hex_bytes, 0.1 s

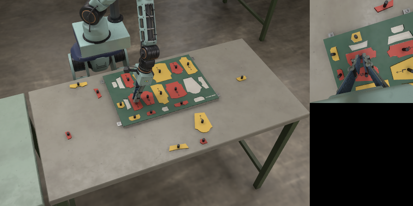R -75 1190 1068, -24 97 -9, -35 0 94, 10. Base. Camera 1222, 1 76 66, 100 -2 0

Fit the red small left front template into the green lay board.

7FD7FB805800800800D9C800800800
